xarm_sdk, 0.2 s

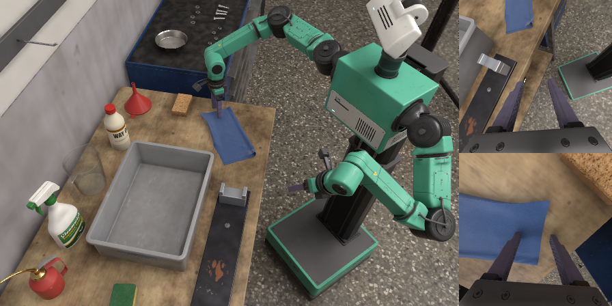R 330 -493 17, 1 4 -100, -23 -97 -4, 55. L 378 54 161, 1 -56 -83, -95 25 -18, 46. Camera 933 463 1116, -37 -52 -77, -83 56 2
right.set_servo_cartesian([330.0, -492.9, 16.7, -177.5, 0.1, -13.1])
right.set_gripper_position(579)
left.set_servo_cartesian([378.0, 54.2, 161.3, -167.8, -32.2, -111.4])
left.set_gripper_position(488)

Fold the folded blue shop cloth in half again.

right.set_servo_cartesian([330.0, -493.2, 16.6, -177.5, 0.0, -13.1])
left.set_servo_cartesian([378.0, 54.3, 161.3, -167.8, -32.2, -111.4])
